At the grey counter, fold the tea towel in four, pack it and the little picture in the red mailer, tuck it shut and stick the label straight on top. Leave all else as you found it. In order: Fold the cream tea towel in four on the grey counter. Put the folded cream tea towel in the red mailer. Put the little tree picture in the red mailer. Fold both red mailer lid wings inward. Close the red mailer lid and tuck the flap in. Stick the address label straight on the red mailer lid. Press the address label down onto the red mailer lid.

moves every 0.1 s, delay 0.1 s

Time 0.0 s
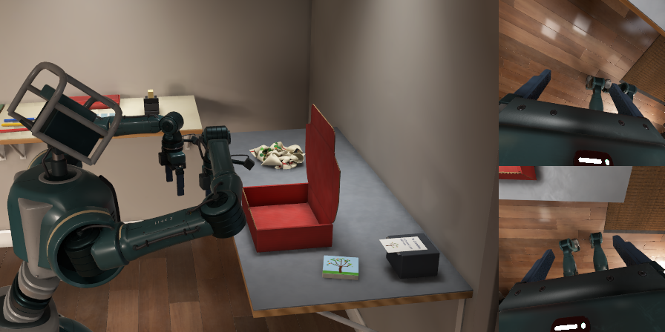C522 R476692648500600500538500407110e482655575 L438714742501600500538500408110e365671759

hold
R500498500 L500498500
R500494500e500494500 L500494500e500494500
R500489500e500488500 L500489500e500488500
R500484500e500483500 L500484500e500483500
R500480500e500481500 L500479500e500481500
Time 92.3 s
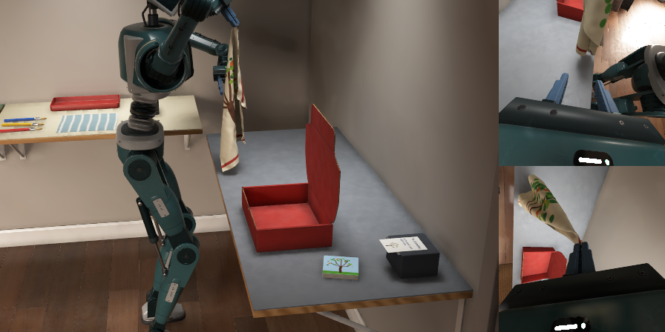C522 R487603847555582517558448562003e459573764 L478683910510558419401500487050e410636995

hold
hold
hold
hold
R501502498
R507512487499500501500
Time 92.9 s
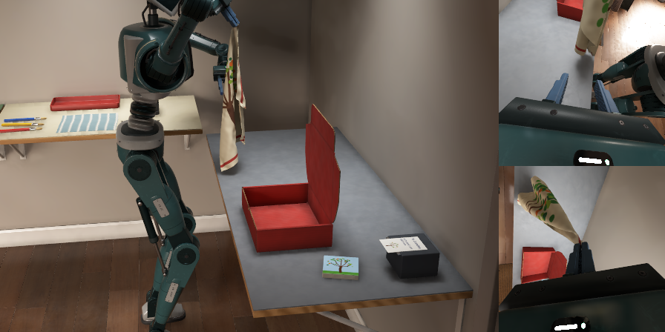C522 R487603847555582517558448562003e459573764 L478683910510558419401500487050e410636995

R514523475497501502500 L501501498501499501492
R517528470496501503500 L503508485505494509500
R517527471496501503500 L506516471509487517500
R517527472497501503500 L507519466511484519500
R516526472497501502500 L507518466512483519500
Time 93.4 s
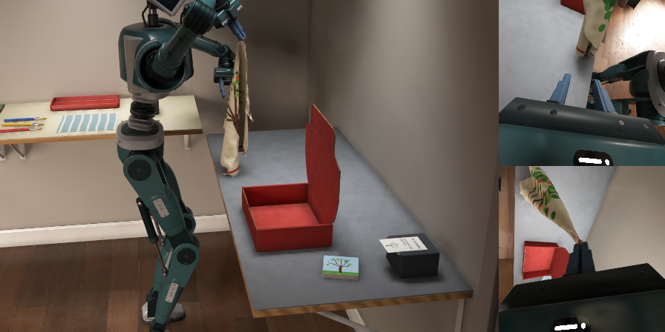C522 R494614835552585512561454564003e461582755 L479687903510565425403488477042e417641994

R517526471496501502500e498522481 L507518465512481519500
R518527471496501503500e497522482 L507519465513479518500e557517477
R518527471496501503500e497523483 L507519465513478517500
R518527470496501502500 L507518464513477515500
R518527470496501502500 L507519464513477514500
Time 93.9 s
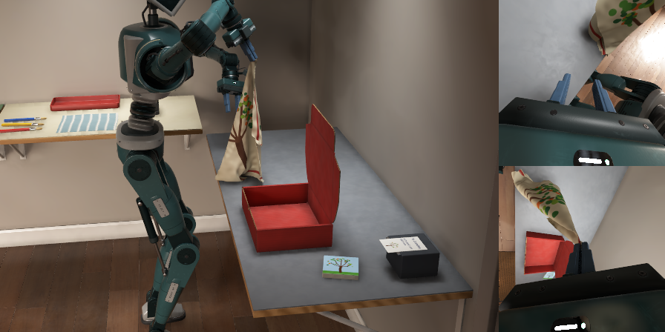C522 R505631817547588505564462567003e460598742 L483699882507586449430467437042e453654977

R518527471496501503500 L506518465513477513500
R518527471497501503500 L506518465514476512500
R517526472497501502500 L506518465514475511500
R511517481497501501500 L505518465514475509500
R504506493 L505517465514475507500
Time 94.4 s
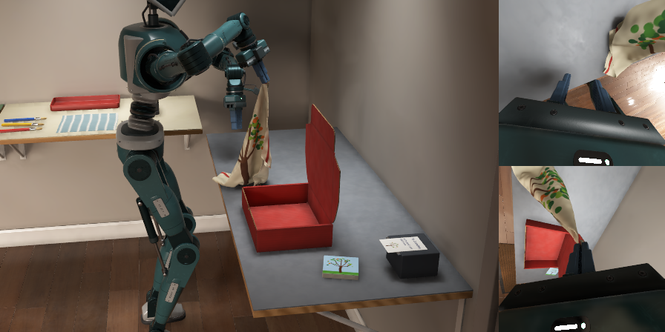C522 R514645802542591499567469568003e457609737 L486708864503596474469476408042e472660953

L505517466514475506500e519504439
L505517466514475504500
L504511477510484502500
L501503491503494500500
hold
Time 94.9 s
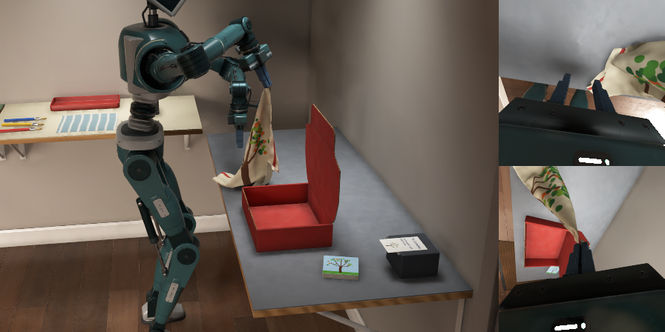C522 R515646800542591498567470568003e457610736 L489717847500600501513501401042e480663922

hold
hold
hold
hold
hold
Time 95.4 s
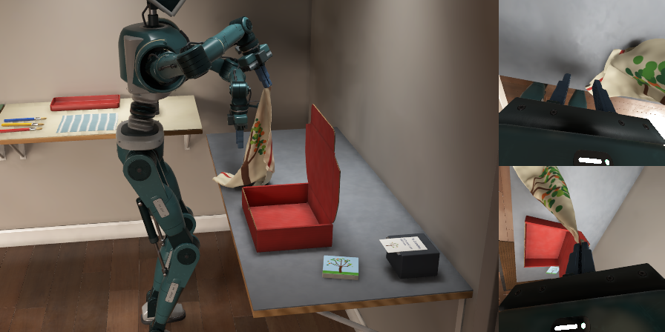C522 R515646801542591498567470568003e457610736 L488717847501600500513500401042e480663922

hold
hold
hold
hold
hold
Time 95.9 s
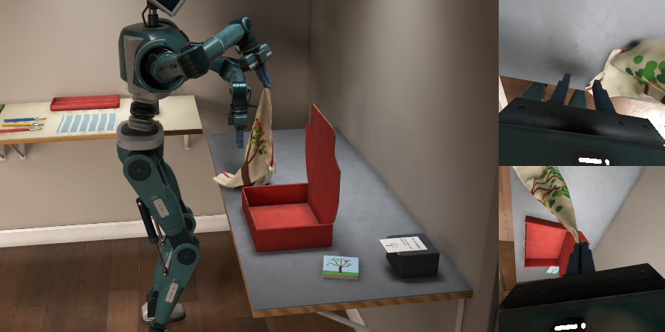C522 R515646801542591498567470568003e457610736 L488717847500600500513500401042e480663922

hold
hold
hold
hold
hold
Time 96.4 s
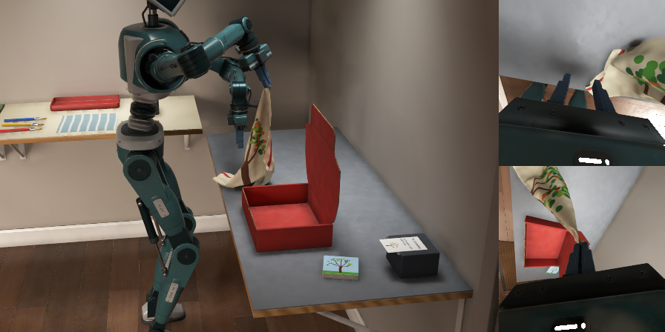C522 R515646801542591498567470568003e457610736 L488717847500600500513500401042e480663922

hold
hold
hold
hold
hold
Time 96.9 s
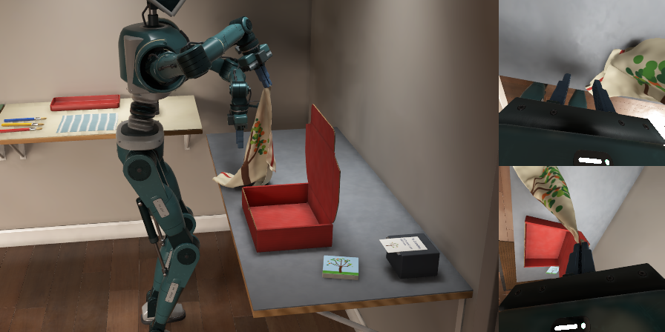C522 R515646801542591498567470568003e457610736 L488717847500600500513500401042e480663922

R505489500
R510479500e503488505 L498501498500499500500
R512475500e504486507 L491506487500495501500
R512475500e504487507 L482512474500491501500
R511476499 L478514468500489500500
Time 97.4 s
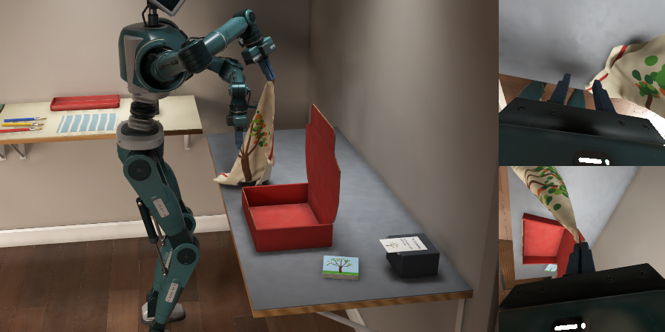C522 R519637801542591498567470568003e459604739 L486719843499600500518500402042e479666916

R510478499 L479512470500490499500
R507486500 L487507482500494499500
L496502494
hold
hold
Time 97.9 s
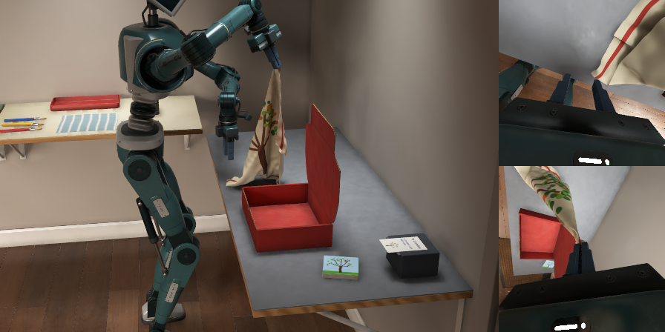C522 R522630800542591498567470568003e460602741 L478723833500600500530500405042e477669908

hold
hold
hold
hold
hold
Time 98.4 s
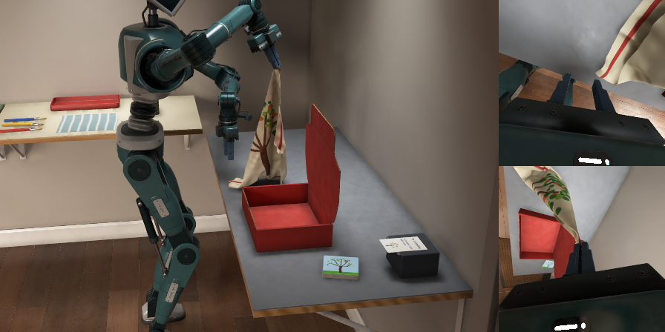C522 R522630800542591498567470568003e460602741 L478723833500600500530500405042e477669908

hold
hold
hold
hold
hold
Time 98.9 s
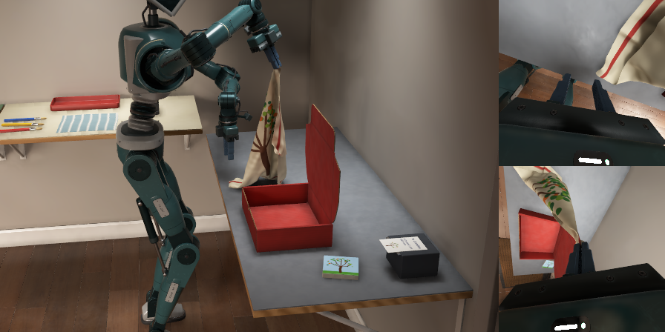C522 R522630800542591498567470568003e460602741 L478723833500600500530500405042e477669908

hold
hold
hold
hold
hold
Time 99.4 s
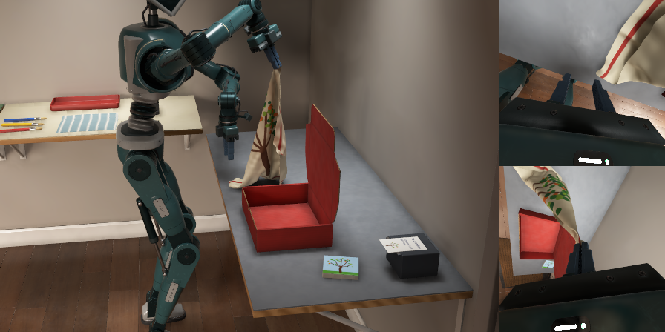C522 R522630800542591498567470568003e460602741 L478723833500600500530500405042e477669908

hold
hold
hold
hold
hold
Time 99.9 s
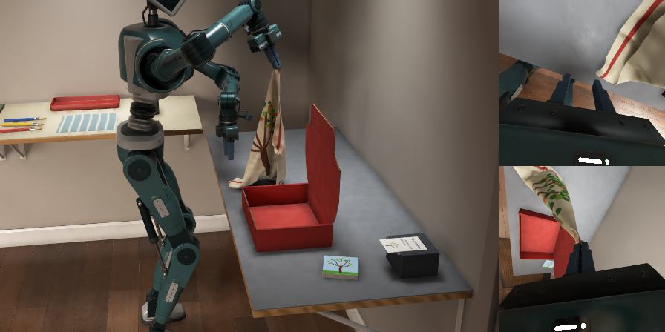C522 R522630800542591498567470568003e460602741 L478723833500600500530500405042e477669908

hold
hold
hold
hold
hold
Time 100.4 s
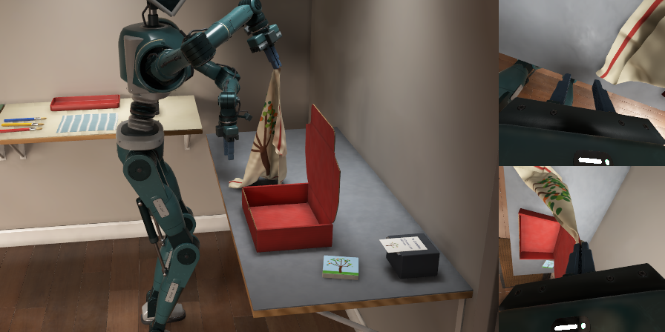C522 R522630800542591498567470568003e460602741 L478723833500600500530500405042e477669908

hold
hold
hold
hold
hold
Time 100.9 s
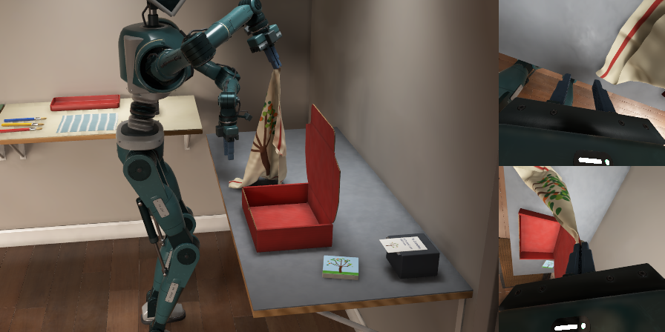C522 R522630800542591498567470568003e460602741 L478723833500600500530500405042e477669908

hold
L504508487500489500500
L507515475500478500500
L506520473500475500500
L505524477500476500500
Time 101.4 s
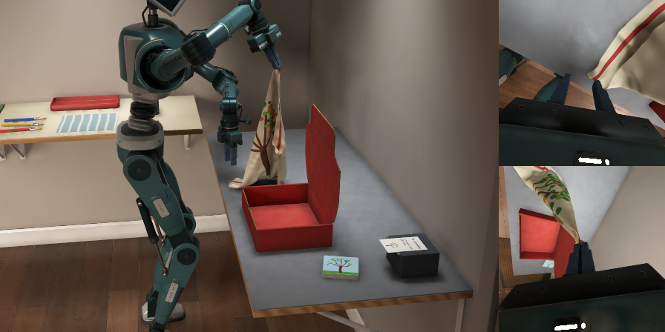C522 R522630800542591498567470568003e460602741 L480727826500600500549500413042e474671903

L503529486500480500500e488509482
L501532494500485500500e490509490
L500526499500492499500
L500518500
L500509500
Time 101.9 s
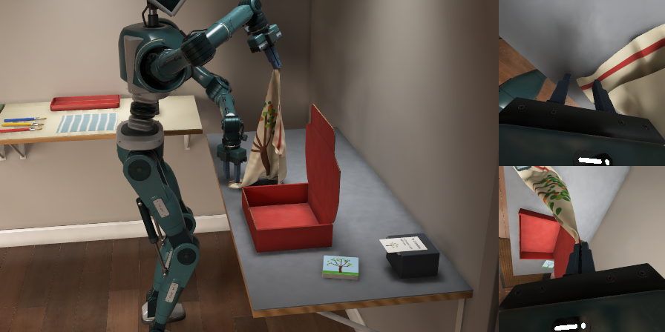C522 R522630800542591498567470568003e460602741 L482742820500600500571500430041e468676894

L500505501500500500460
hold
hold
hold
hold
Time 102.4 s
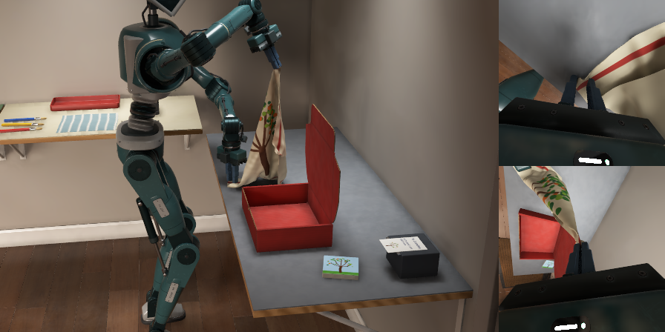C522 R522630800542591498567470568003e460602741 L482742820501600499571498430015e468676894

hold
hold
L499504502501500501500
hold
hold
hold
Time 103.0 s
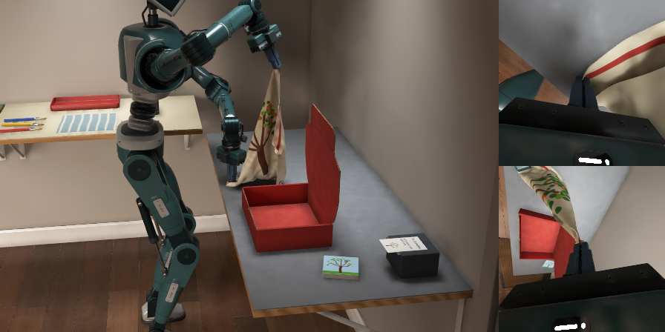C522 R522630800542591498567470568003e460602741 L482742820501600499571499430002e468677894

hold
hold
hold
R496506502 L503483504
R493512504 L505462507
R492514505 L505455514
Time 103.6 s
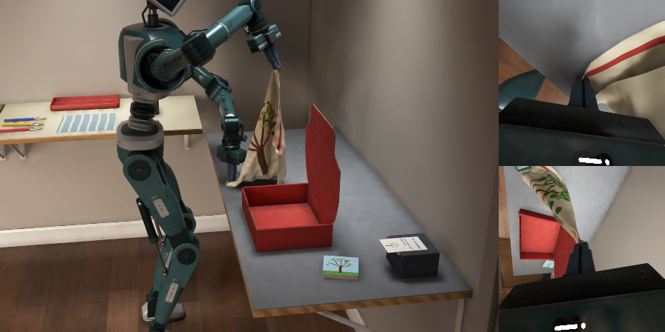C522 R521631801542591498567470568003e460602741 L482739821501600500571500430002e469676895

R491513506500499501500 L503459525e516487527
R491514506498495503500 L501466535500503501500
R490514506496492505500 L500473542500507501500
R490514505496490505500 L499477545501508500500
R490514505496489505500 L497478546501508500500
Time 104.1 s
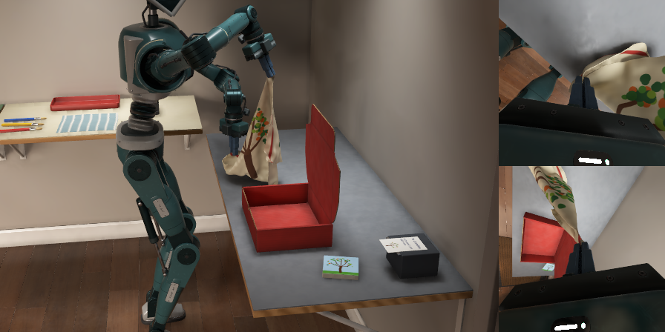C522 R516639804538592498562476574003e461604740 L483718838500600499566499425002e477670916

R490514505496489506500 L497478546501508501500e502490545
R490514506497490506500 L498478547500508501500e500487545
R490514506497490505500 L498478547500508500500e500479546
R490514505497489505500 L498478546501508500500e500472546
R490513505497489505500 L498478546501508501500e494476544
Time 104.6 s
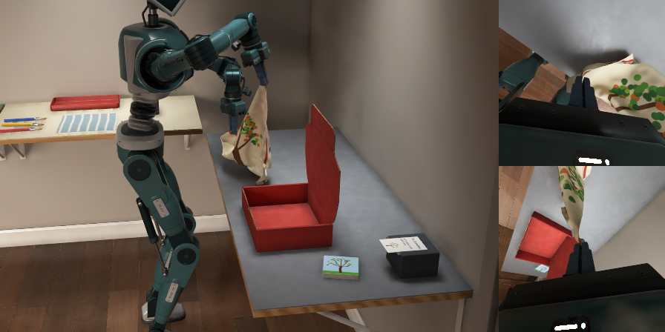C522 R511647807530596499549486586003e462605741 L482707861501600499556499417002e477664936

R490514505497489505500 L497478546501508501500e488482543
R491514506497489505500 L497478546500508500500
R491513506498489505500 L497478546500508500500
R490513505498489506500 L497478546501508501500
R490514505498489506500 L498479546501508501500
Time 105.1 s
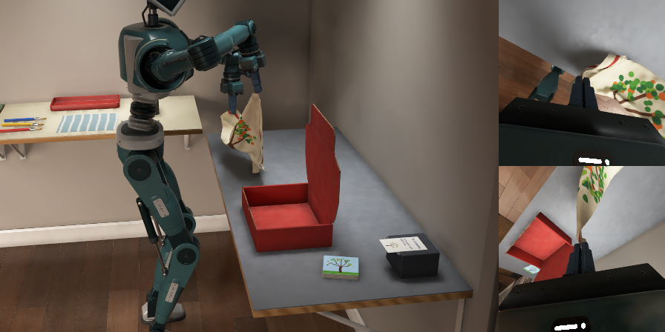C522 R506655810519598499529495596003e465606742 L481694889500600499542499409002e467651965

R490514505499489505500e503500503 L498479546501508500500
R490513505499489505500 L498478546501508500500
R490513506499489505500 L497478545500508500500
R490514506499489505500 L497479545500508500500
R490513505499489505500 L497479546501508500500
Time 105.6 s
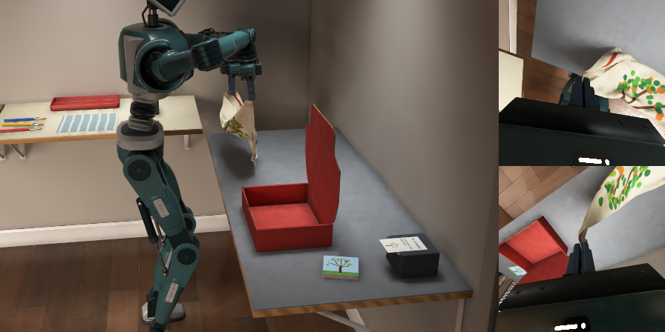C522 R501662813510599500510499599003e467606744 L480683912500600499529499404002e453643981

R490513505500489505500 L498479546501508501500
R490513505500489505500 L498478546501507501500
R493516505500490504500 L499483543501507500500
R504528505500494500500 L508509527501505497500
R517541504501498495500e511511505 L519536511501502494500
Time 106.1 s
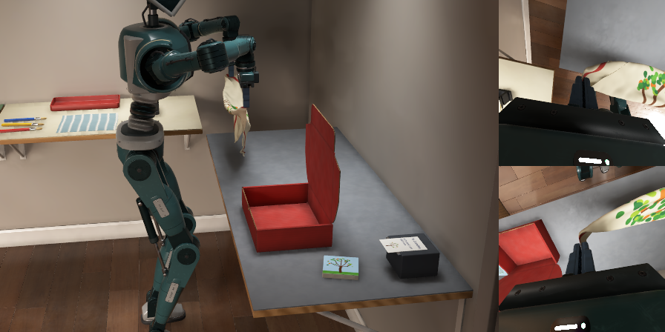C522 R496670816501600500489500599003e471609745 L479671936500600500514500401002e431636992

R528544504502499493500e513512508 L528545505502500493500
R533542505502500493500 L532543505502500493500
R536539505501500493500 L535541505501500492500
R538537505501500492500 L538539505501500492500
R539537506501500492500 L539538505501500492500
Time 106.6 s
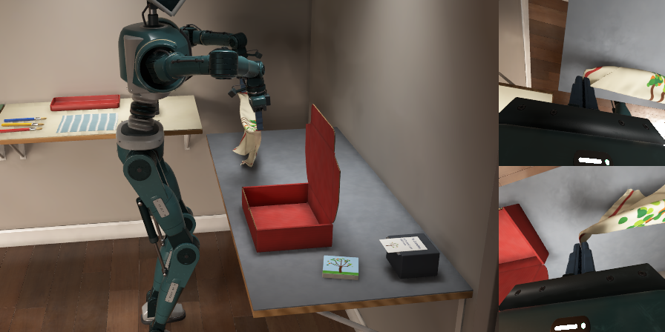C522 R510693819511599501487500599003e479616750 L495693941512599502513500401002e432643990

R539537506502500492500 L539537505501500492500
R539536505502500492500e516515519 L539537505501500492500
R539536505501501492500 L538538505502500492500
R540536506501501492500 L538538505502500492500
R540536506502500492500 L539537504501500492500
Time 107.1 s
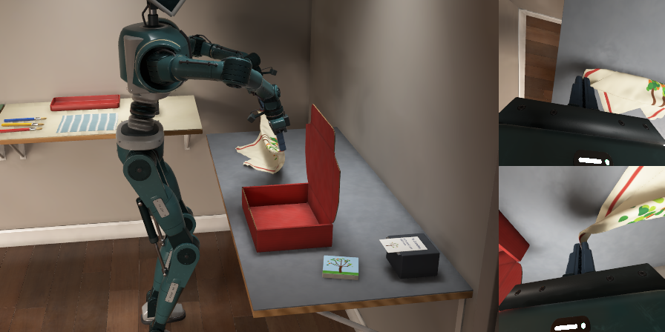C522 R534716822526596503487500599003e490628762 L518715944527596504513500401002e442655983

R540535505502500492500 L539537504501500493500
R539536505501500492500 L538537504501501493500e520516481
R539536505501500492500 L538537504501501492500
R537533505501501493500 L536534504501500492500
R524520503501501495500e505515519 L522521502
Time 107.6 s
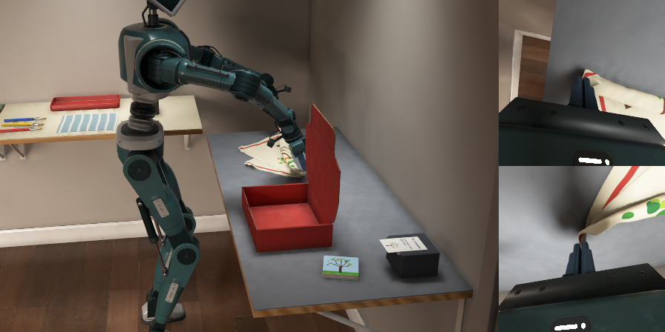C522 R555736824539592505487500599003e496643776 L540736947539592505513500401002e453665972

Re502503507 L508506500500500498500
L501500498
hold
hold
hold
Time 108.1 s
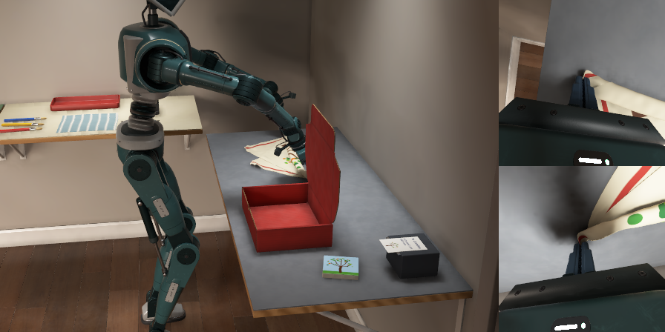C522 R559739825542591505487500599003e496644777 L543739947542591505513500401002e454665970

hold
R501500500 L501500499
hold
R501500500
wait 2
R500500500500500500540
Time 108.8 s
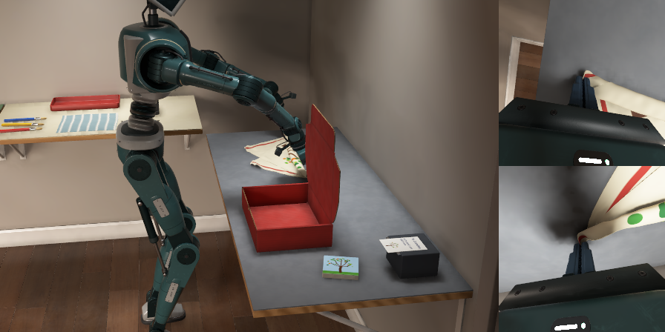C522 R560739825542591505487500599003e497644777 L544739947542591505513500401002e454666970

hold
hold
hold
hold
hold
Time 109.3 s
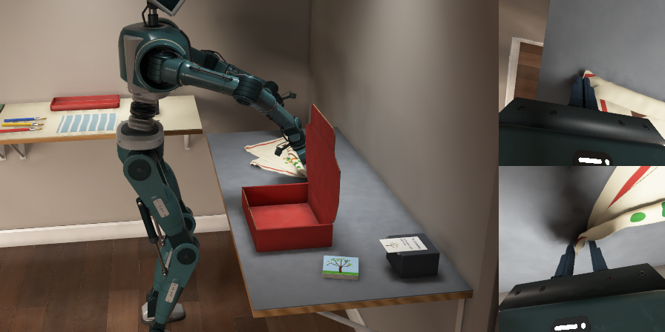C522 R560739825542591505487500599037e497644777 L544739947542591505513500401002e454666970

hold
hold
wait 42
R498488499
R494467497
R486460506500499500500 L500499500502504501500
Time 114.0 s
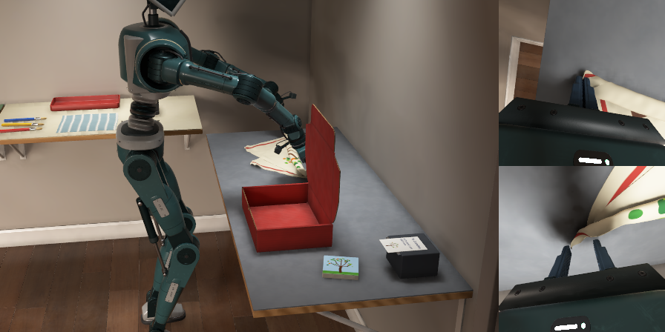C522 R559735824542591505487500599043e496642776 L544739947542591505513500401002e454666970

R478470523 L500499500505512503500
R473478536497495502500e506484512 L500499500507518505500
R471481539493487504500e509481521 L500499501508520505500
R470483539492482506500 L500498500507520505500
R470486539492481506500 L500498499507520505500
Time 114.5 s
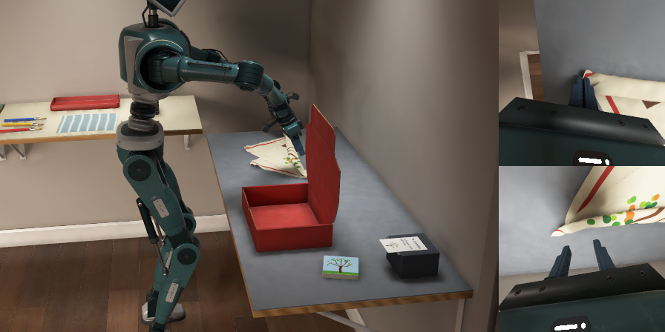C522 R544719842536593505470507595043e499630780 L544738947536593505481512403002e457663970

R470492541492481506500 L500499499507520505500
R470497542493481506500 L499499500506519505500
R470503542494481506500 L499499500506519505500
R470506542494481507500e504503540 L500499500506520505500
R470507542495481507500 L500499500505520505500
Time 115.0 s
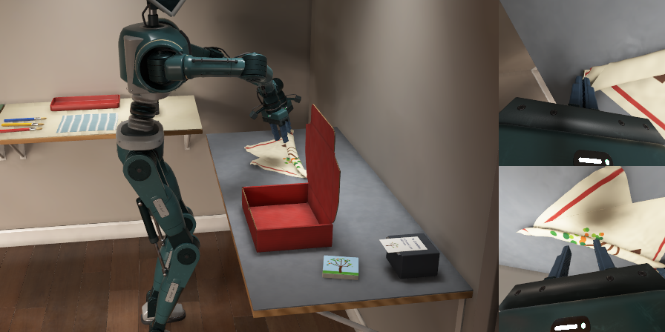C522 R529718863525597503440513579043e502629794 L543738946530595504448520417002e459662969

R471508541495481506500 L500498500505520504500
R471508541496480506500 L500499500505521504500
R471507542497480506500 L500499500505521505500
R470507542497480506500 L499498500504520505500
R470507542497480506500 L500498500504520504500
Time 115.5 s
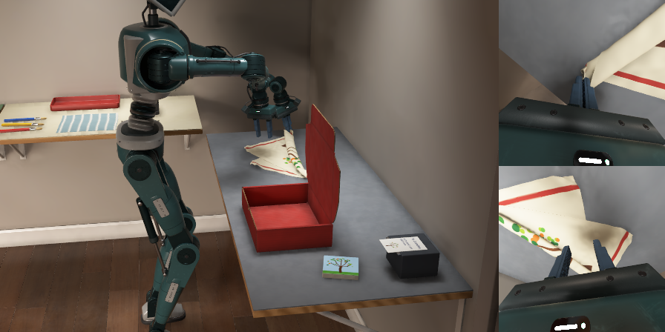C522 R511722889510599501412509546043e500636821 L543737947523597503417521449002e462659966

R471507542498481507500 L500499500503516503500e505494498
R471507542499481507500
R477505532500485505500 L500499500501502501500
R489503515500492502500
L500500500500500500500
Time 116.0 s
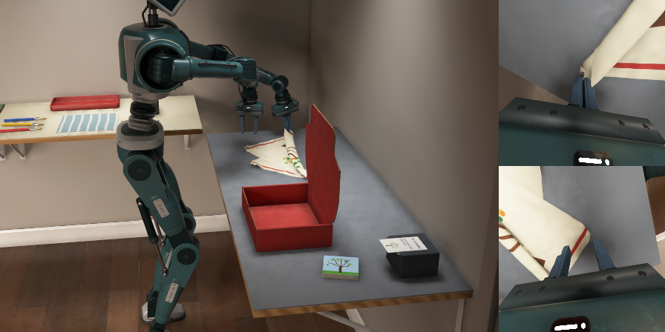C522 R499726907500600500402500519043e494643837 L543737947520598503409520462002e464658966

hold
hold
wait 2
L499500501
hold
hold
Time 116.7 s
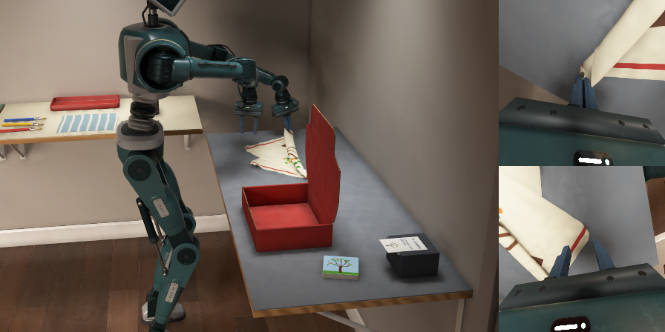C522 R499726907500600500402500518043e493643838 L543737947521598503410520462002e464658966

hold
R497514500
R493528501
R491533501
R492531502
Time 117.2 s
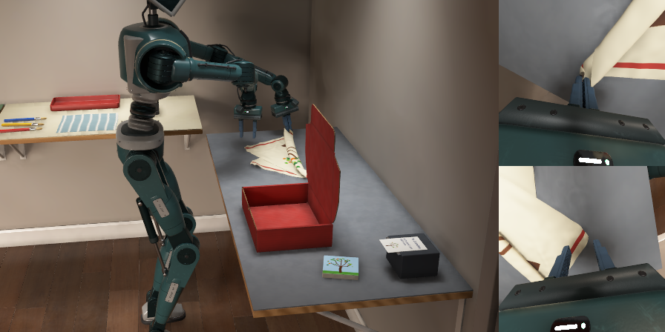C522 R497734908500600500402500518043e491649840 L543737947521598503410520462002e464658966

R495525501e491522503
R498517500e494517500
R500509500e497509500
hold
R500504500500500500460
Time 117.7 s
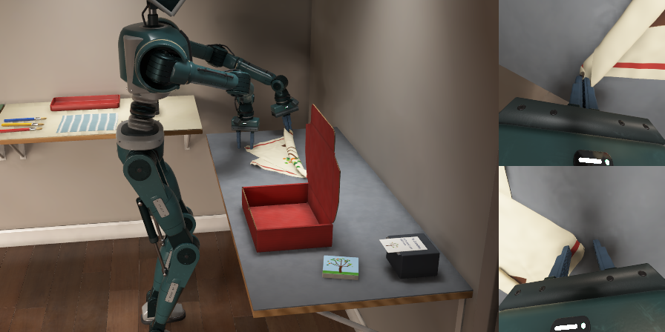C522 R496743908500600500402500518042e488656841 L543736947521598503410520462002e464658966

R500504499500500501460
R499504500500500501460
hold
hold
hold
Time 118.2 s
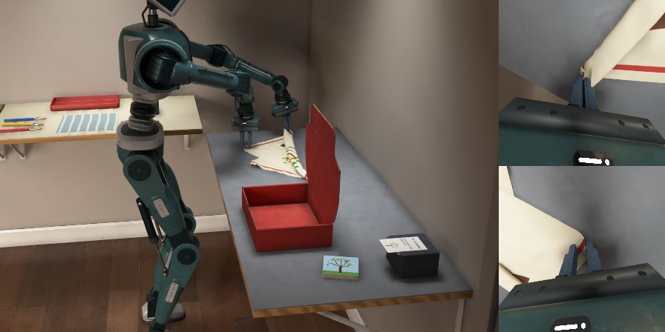C522 R496743908501600500402501519013e488655841 L543737947521598503410520462002e464658966

hold
hold
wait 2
R498482499 L500479500
R498461497500499501500 L499457499
R498451492500496500500 L493449495501504500500
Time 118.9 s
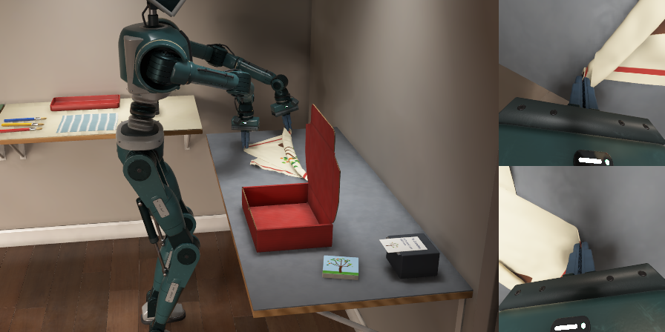C522 R496740908500600500402500518003e489654840 L543733947521598503410520462002e463656967

R496452486500492499500 L486452490501507501500
R495455479500491499500 L480457487501509502500
R493458474500490499500 L474461484501509502500
R492460471499490499500 L471463482502509501500e488480514
R492460471499490499500 L470463482502510501500
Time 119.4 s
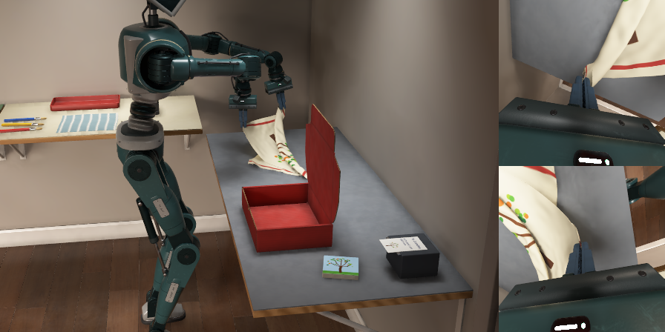C522 R492712898503600501400503503003e500633824 L532706940520598503405520476002e456643978

R492460470499490499500 L470463482501510502500
R492461470499490499500 L471463481501509502500
R492461470499490499500 L470463481501509502500
R491461470499490498500 L470463481501509502500
R491460470499489498500 L470464481501509502500
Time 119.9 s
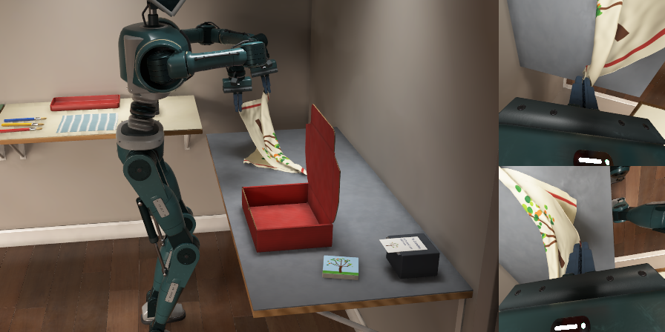C522 R488690881505600501401505484003e501618808 L515685931518598502402519494002e451635983

R492460470499490499500 L470463481501510501500
R493461470499490499500 L470463481501510501500
R492461470499490499500 L470463481501509502500
R492461470499490499500e489478469 L470463480501509502500e505480497
R492461470499490498500 L470463480501510502500
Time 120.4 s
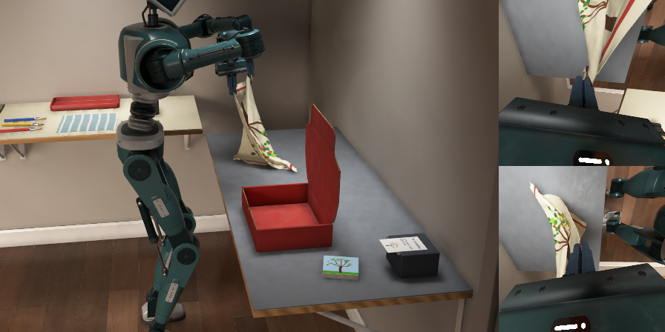C522 R483670867508600502406508467003e498608793 L499667922517598502402517510002e450629983

R492460470498490498500 L470463480501510502500
R492461470498490499500 L470462481501510502500e504471493
R492461470498490499500 L470462481501510501500e502466492
R492461470498490498500 L470462480501510501500e500463490
R493461471499490498500 L470463480501510502500e500463488
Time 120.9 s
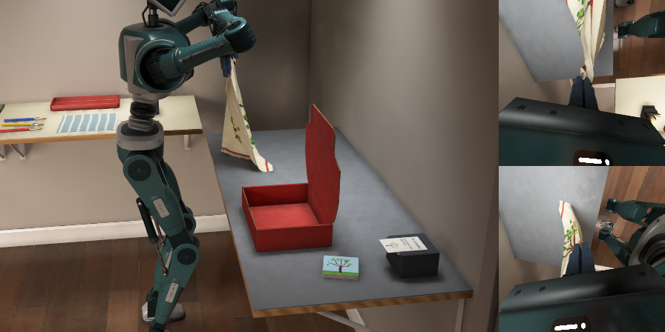C522 R478646848511599502415511448003e488598773 L480644911516599502406515530002e452611979

R493461471499490499500 L470463481501509502500e496462487
R492461470498490499500 L470462481501509502500e496464486
R492464472498491499500 L471465482501509502500e499471485
R496478483498495499500 L482478489500506501500
R499493495 L494493496
